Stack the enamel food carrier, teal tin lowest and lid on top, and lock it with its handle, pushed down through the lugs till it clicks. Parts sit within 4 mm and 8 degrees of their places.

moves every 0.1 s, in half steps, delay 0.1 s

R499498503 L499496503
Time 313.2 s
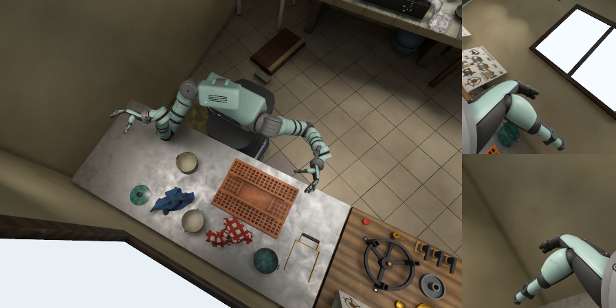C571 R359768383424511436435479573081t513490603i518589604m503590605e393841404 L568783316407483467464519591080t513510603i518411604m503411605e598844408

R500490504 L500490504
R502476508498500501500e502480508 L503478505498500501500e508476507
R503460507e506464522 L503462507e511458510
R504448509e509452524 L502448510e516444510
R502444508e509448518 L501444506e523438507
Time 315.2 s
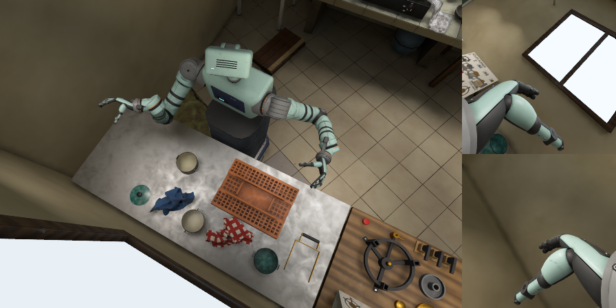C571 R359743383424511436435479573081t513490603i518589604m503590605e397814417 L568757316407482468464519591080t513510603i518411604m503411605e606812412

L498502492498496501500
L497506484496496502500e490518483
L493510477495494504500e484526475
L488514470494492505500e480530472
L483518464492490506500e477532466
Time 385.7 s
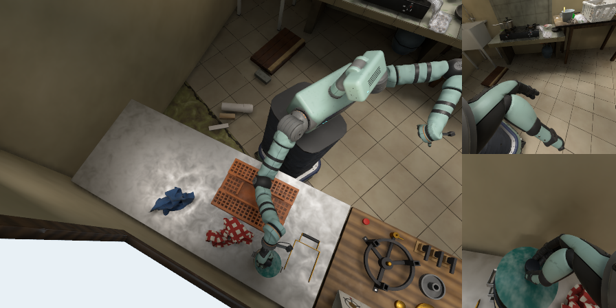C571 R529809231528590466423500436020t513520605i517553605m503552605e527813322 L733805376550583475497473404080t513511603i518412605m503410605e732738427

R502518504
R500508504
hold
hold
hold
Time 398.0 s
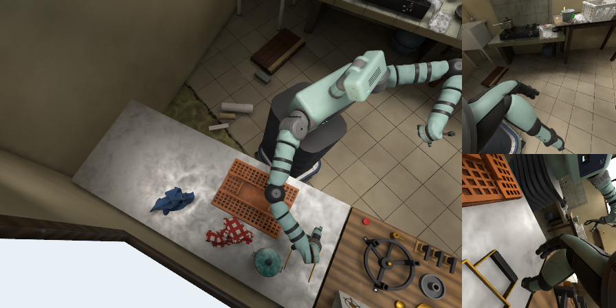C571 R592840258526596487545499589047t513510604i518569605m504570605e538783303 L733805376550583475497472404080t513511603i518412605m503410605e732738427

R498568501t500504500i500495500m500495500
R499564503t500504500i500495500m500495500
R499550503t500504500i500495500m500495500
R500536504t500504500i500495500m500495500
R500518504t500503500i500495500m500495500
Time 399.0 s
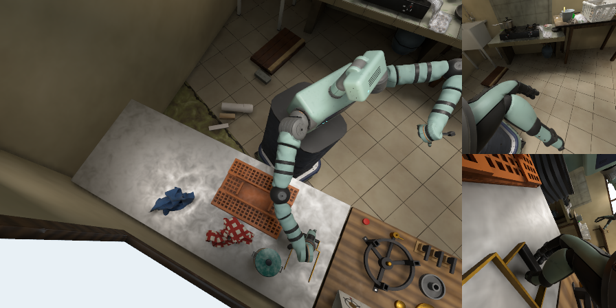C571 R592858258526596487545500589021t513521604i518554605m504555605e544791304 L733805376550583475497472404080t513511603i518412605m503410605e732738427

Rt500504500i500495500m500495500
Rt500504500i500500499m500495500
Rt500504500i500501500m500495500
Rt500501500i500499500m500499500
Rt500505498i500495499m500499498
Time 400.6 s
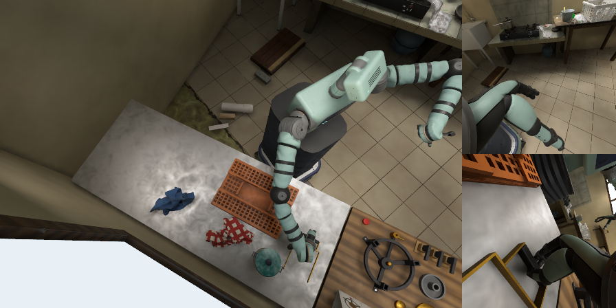C571 R592858258526596487545500589012t513525604i517549605m503549605e544791304 L733805376550583475497472404080t513511603i518412605m503410605e732738427

Rt501512497
hold
hold
hold
hold
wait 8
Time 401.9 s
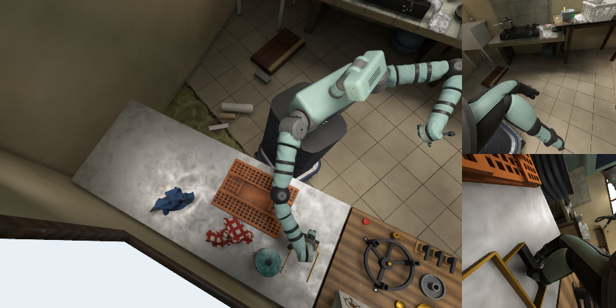C571 R592858258526596487545500589012t513525604i517549605m503549605e544791304 L733805376550583475497472404080t513511603i518412605m503410605e732738427

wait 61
R501478502
R502458504
R506440504504500498500
R512426501507500497500
R520410500513500494500
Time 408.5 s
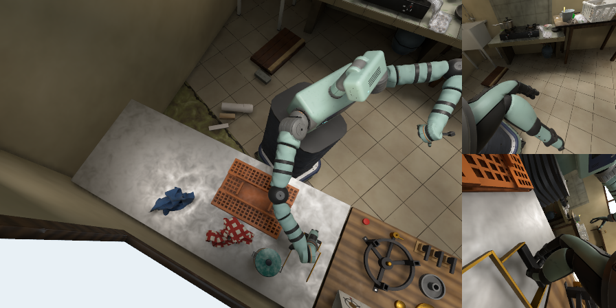C571 R593848258527596489545498589012t514525604i517549605m503548605e542788303 L733805376550583475497472404080t513511603i518412605m503410605e732738427

R526400499515502490500
R526396499519504489500
R524396500523506487500
R521396497524512484500
R514396498523518483500
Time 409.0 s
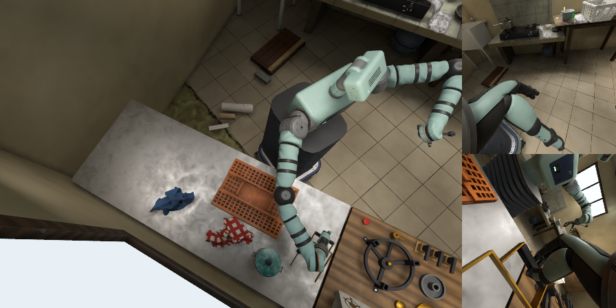C571 R600821257536593504547477585012t514525604i517549605m503548605e546777300 L733805376550583475497473404080t513511603i518412605m503410605e732738427

R506398495525526482500
R500404491524532480500
R496412486521536479500
R492420484520536477500
R491426482518538476500
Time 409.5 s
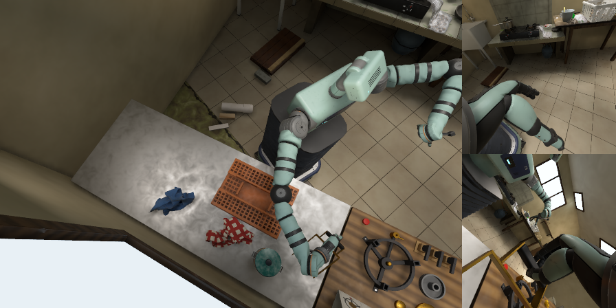C571 R601793253557581510563448558012t514525605i517549605m503548605e540772301 L733805376550583475497472404080t513511603i518412605m503410605e732738427

R491430480516540477500
R491436480513540476500e456520519
R491442482511540477500
R490444483509542476500
R491448480506542475500
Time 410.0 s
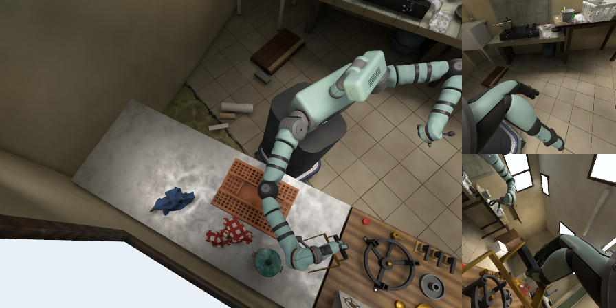C571 R599776246575566494565429526012t514525605i517549605m503548605e526776307 L733805376550583475497472404080t513511603i518412605m503410605e732738427

R491454480504542476500
R491456482502542477500
R491458482500542478500
R491462482498542477500
R493466481496542478500
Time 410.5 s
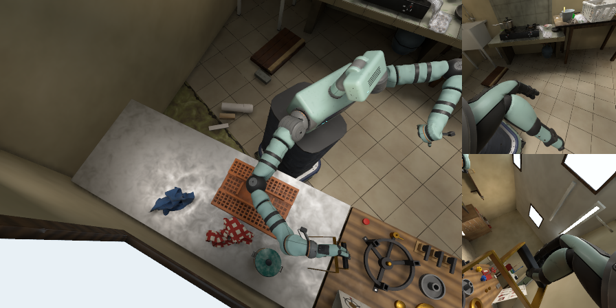C571 R597765239579551467555416502012t514525605i517549605m503548605e517780312 L733805376550583475497472404080t513511603i518412605m503410605e732738427

R493468481494544478500
R494472483492544479500
R494474483491544482500
R494476483491544482500
R495478485490544483500
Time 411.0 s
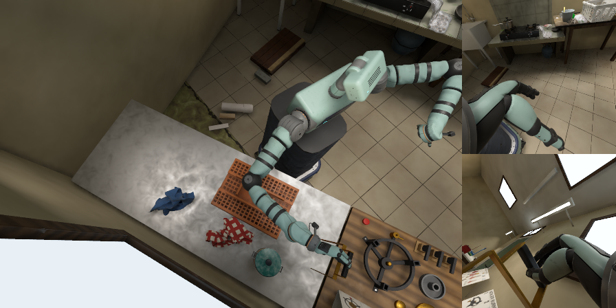C571 R595757232567534434535407488011t514525605i517549605m503548605e513785317 L733805376550583475497473404080t513511603i518412605m503410605e732738427

R495480485488544484500
R497482484487544486500e527522487
R498486481488546488500e538526482
R499486483486546489500e552538480
R499490483485546492500e563546479
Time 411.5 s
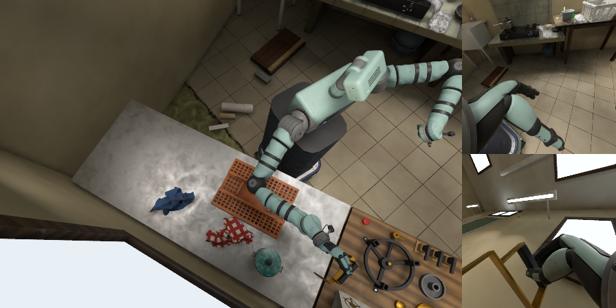C571 R593753226537517409515402488011t514525604i517549605m503548605e518791315 L733805376550583475497473404080t513511603i518412605m503410605e732738427

R499492483485546492500e572544479
R499496483486546493500
R501496484487546495500
R501502484488548497500
R501506484489548501500
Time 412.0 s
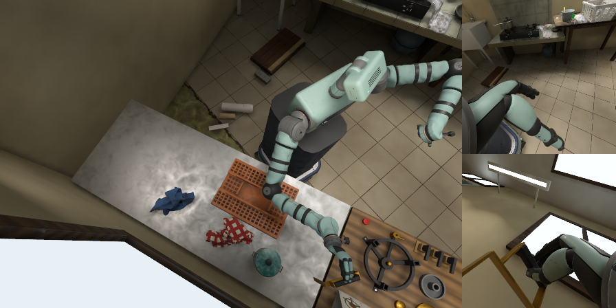C571 R591752220496503400505400496011t514525604i517549605m503548605e537802310 L733805376550583475497472404080t513511603i518412605m503410605e732738427

R503510483494548501500
R506514484496546500500
R506518488498538501500
R503518492500528500500
R501510497500516500500
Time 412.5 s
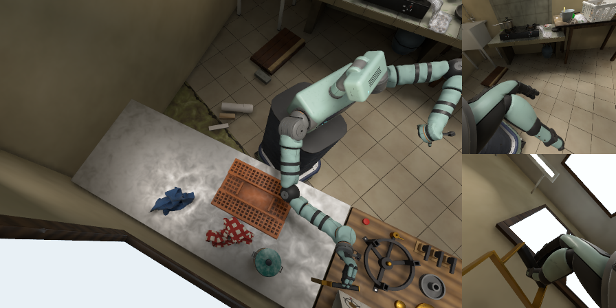C571 R591757216457499410505400499011t514525604i517549605m503548605e558805308 L733805376550583475497472404080t513511603i518412605m503410605e732738427

hold
hold
hold
hold
hold
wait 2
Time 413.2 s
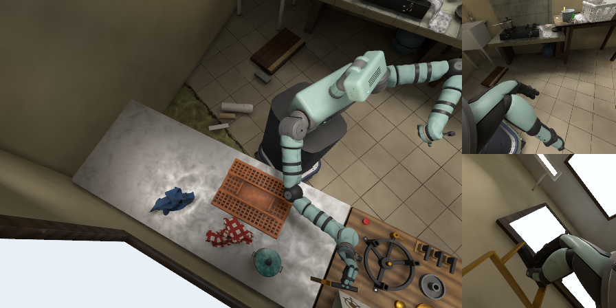C571 R591758216453499412505400499011t514525604i517549605m503548605e562805308 L733805376550583475497472404080t513511603i518412605m503410605e732738427

R497494504
hold
R496496502
hold
hold
hold
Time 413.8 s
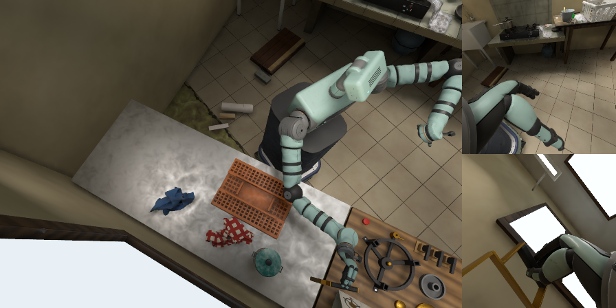C571 R590758216453499412505400499011t514525604i517549605m503548605e562804308 L733805376550583475497472404080t513511603i518412605m503410605e732738427

hold
hold
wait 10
B500500496
B499501484
B499503467
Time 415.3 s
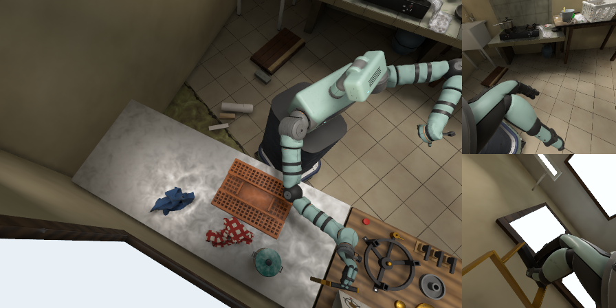C571 R590758216452499412505400499011t514525604i517549605m503548605e561804308 L733805376550583474496472404080t513511603i518412605m503410605e732738427

R497496504 B498504452
B498504442
B498504438
B497504440
B497504449
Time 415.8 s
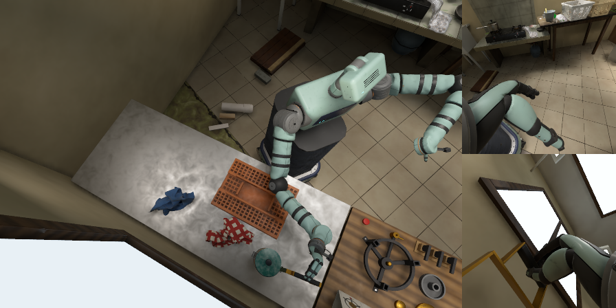C571 R554757223437499422504400498011t514525604i517549605m503548605e543804319 L724805354545583466479472406080t513511603i518412605m503410605e733738404

B499503463
B500502480
hold
hold
hold
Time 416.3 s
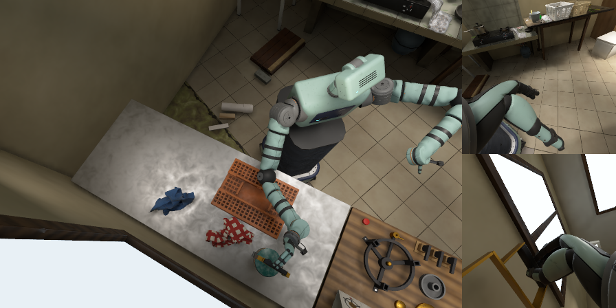C571 R532758231428499430504400498011t514525604i517549605m503548605e532804328 L716805341540583461468473409080t513511603i518412605m503410605e731738390

hold
hold
hold
hold
hold
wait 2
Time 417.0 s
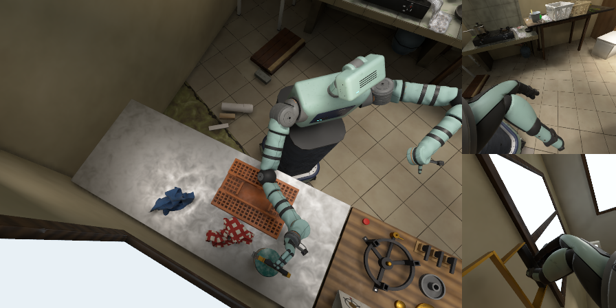C571 R532758231428499430504400498011t514525604i517549605m503548605e532804328 L716805341540583461468472409080t513511603i518412605m503410605e731738391

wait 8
R499510503502498499500
R497526504504496498500
R496530506504496500500
R495530504504496500500
R497528504
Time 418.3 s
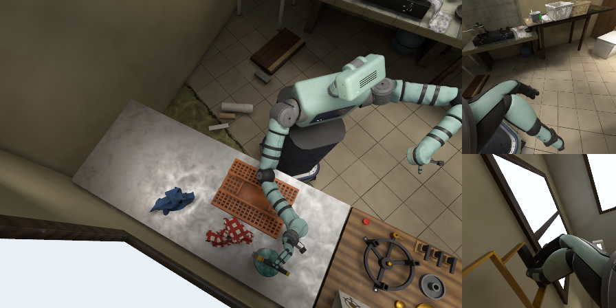C571 R532764232430501428504400495011t514525604i517549605m503548605e531808330 L716805341540583461468472409080t513511603i518412605m503410605e731738391

R499528503
R501526502
R501526502
R500530504
R500534504
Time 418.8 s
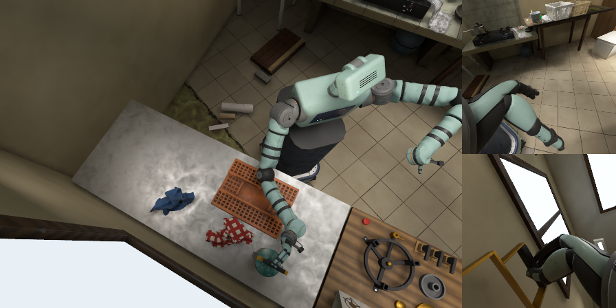C571 R532772231431501428504400494011t514525604i517549605m503548605e531810332 L716805341540583461468472409080t513511603i518412605m503410605e731738391

R499540503
R499544503502502499500
R499548503
R500548504
R499548503
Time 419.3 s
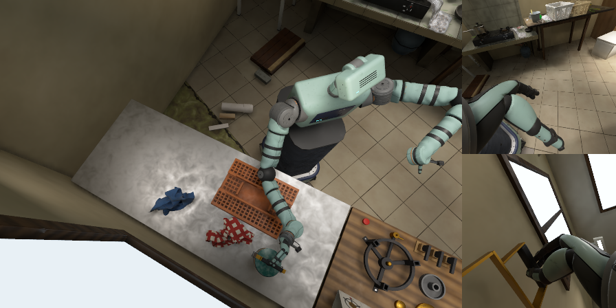C571 R532786232430502429503400494011t514525604i517549605m503548605e533814334 L716805341540583461468472409080t513511603i518412605m503410605e731738391

R499546503
R501544502500502500500
R502536504
R500520504
R499504503
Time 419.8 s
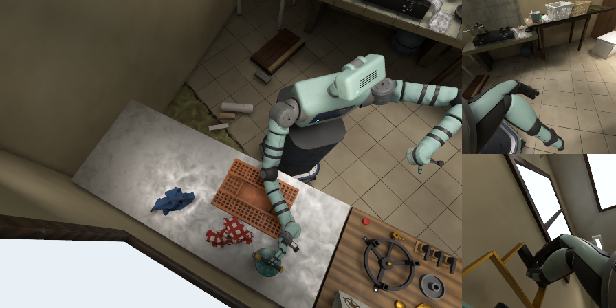C571 R532798232429502429504400494011t514525604i517549605m503548605e536817335 L716805341540583461468472409080t513511603i518412605m503410605e731738391

hold
hold
hold
hold
hold
hold
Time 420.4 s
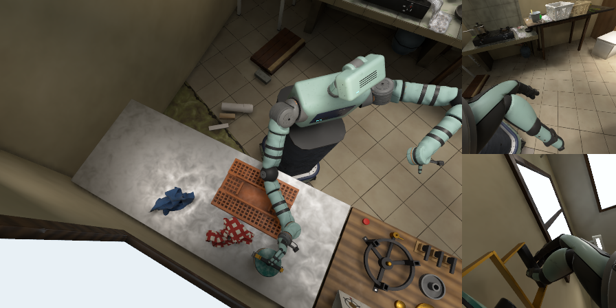C571 R532798232429502429503400494011t514525604i517549605m503548605e537817335 L716805341540583461468472409080t513511603i518412605m503410605e731738391

hold
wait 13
R499504503
R499514503
R499516503t500513496
R499516503
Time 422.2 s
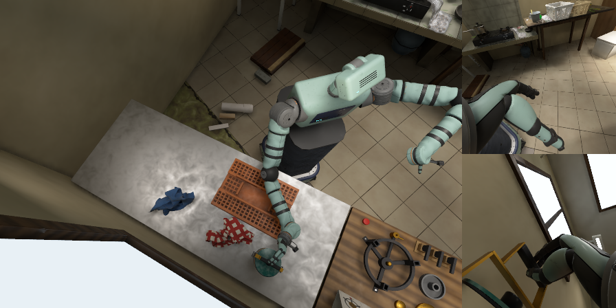C571 R532801232429502429503400494011t514525604i517549605m503548605e537817335 L716805341540583461468472409080t513511603i518412605m503410605e731738391

R499520503t499513496
R499530503t499510497m500495498
R497538499
R496542497t502505498
R496536497
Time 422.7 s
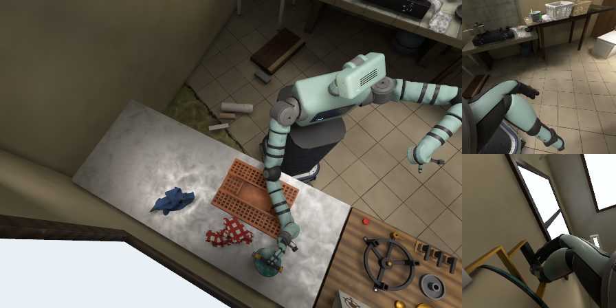C571 R532805232429500429504400495013t512534602i517560607m503560608e540817335 L717805342540583460468472409080t513511603i518412605m503410605e731738390

R494530496
hold
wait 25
R494526496
hold
R494528496
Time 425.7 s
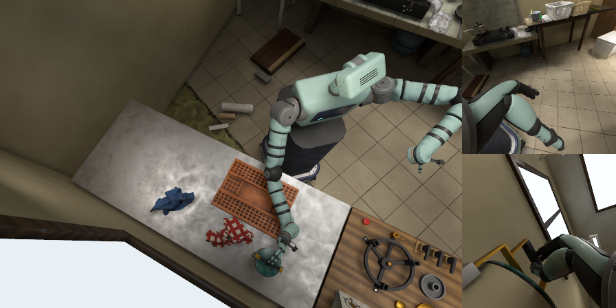C571 R532806232429500429505400496017t514536601i517565608m502565609e541816334 L717805342540583460468472409080t513511603i518412605m503410605e731739390

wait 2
R494524496
R494512496
R494496496
R494488496
R495484498
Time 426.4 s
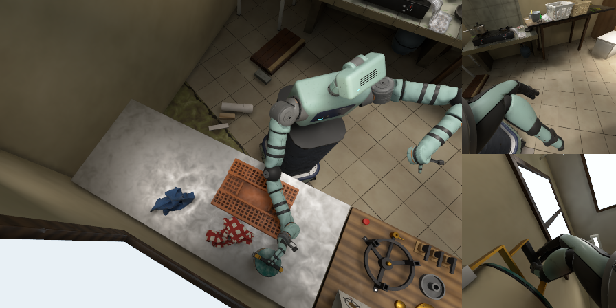C571 R532804232429501429504400495011t514534601i517558607m502558608e539817335 L717805342540583461468472409080t513511603i518412605m503410605e731739390

R496482500t500506499i500485496m501490497
R496482502t500509497i500490497m500494498
R497486504t499511497
Rt499510497i500495499m500499500
Ri500497499
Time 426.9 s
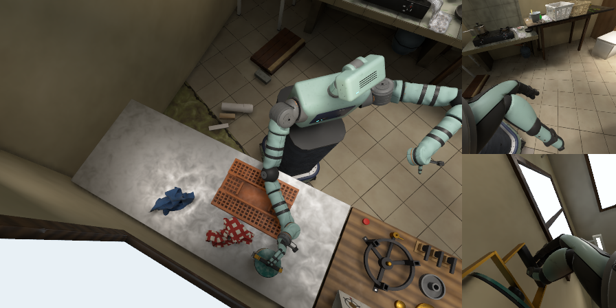C571 R532802231429503429503400493012t514526604i517550605m503550606e538817335 L716805341540583461468473409080t513511603i518412605m503410605e731738391

hold
Rt500511497i500497499
Ri500496499
Rt499512497
Ri500495499
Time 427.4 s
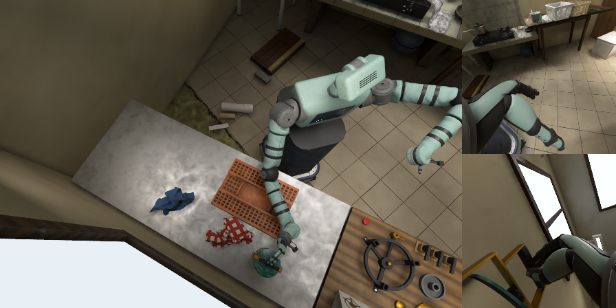C571 R532801231429502429503400494012t513525605i517549605m503550606e538817336 L716805341540583461468472409080t513511603i518412605m503410605e731738391

hold
Rt499513496i500495498
hold
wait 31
R500498504t501506498i500497499
R500500504t500499500i500499500
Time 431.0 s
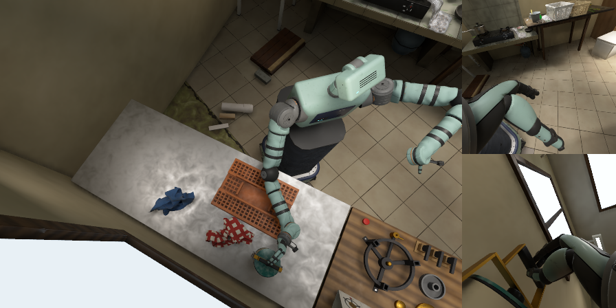C571 R532801231429502429503400494012t513525604i517549605m503550606e538817336 L716805341540583461468473409080t513511603i518412605m503410605e731738391

R501500502i500501500m500501500
R502500504t500498500i500501500m500502500
R512500516t500498500i500502500m500503500
R527498529t500497500i500503500m500504500
R537492540t500493500i500510500m500510500
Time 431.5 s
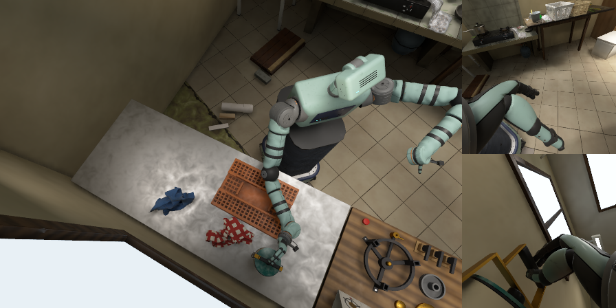C571 R533802233429502429503400494017t513523604i517552606m503552606e538818337 L717805341540583461468472409080t513511603i518412605m503410605e731738390

R545484547t500488500i500515500m500514499e500522522
R550474554i501513500m500512499
R553466557t500495500
R556462558
R553462555m501501500
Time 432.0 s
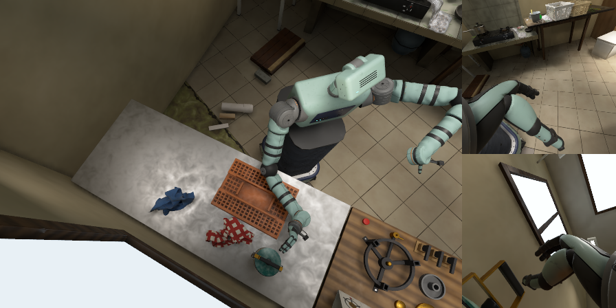C571 R548796247430503429503400493044t513511605i518568606m503567605e539827345 L716805342540583461468472409080t513511603i518412605m503410605e731738390

R542468547
R530476535
R516488519
hold
R498496501
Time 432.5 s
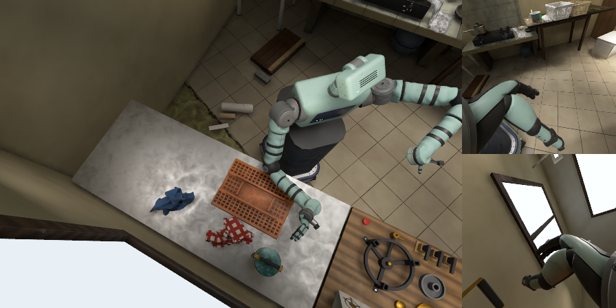C571 R556791257429502429503400493044t513511605i518568606m504568605e541829348 L717805342540583461468472409080t513511603i518412605m503410605e731739390

hold
hold
hold
hold
hold
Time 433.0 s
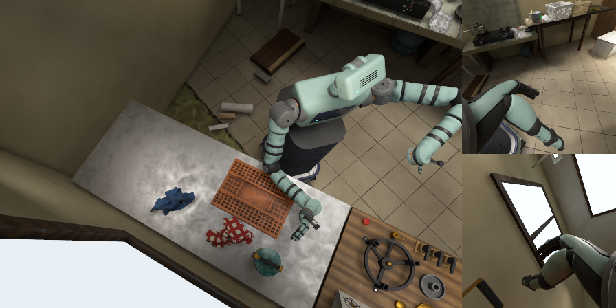C571 R556791256429502429503400494044t513511605i518568606m504568605e541829347 L717805341540583461468472409080t513511603i518412605m503410605e731739390

R496498502
hold
hold
hold
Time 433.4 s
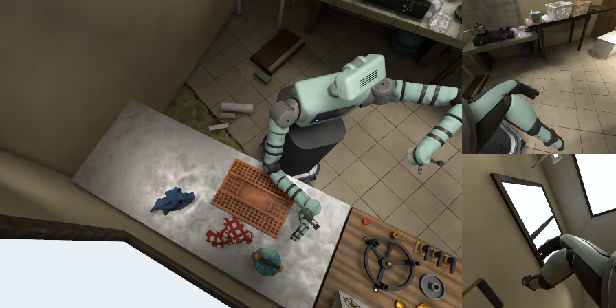C571 R556791256429502429503400494044t513511605i518568606m504568605e541829347 L717805341540583461468472409080t513511603i518412605m503410605e731739390

hold
hold
hold
hold
hold
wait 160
done
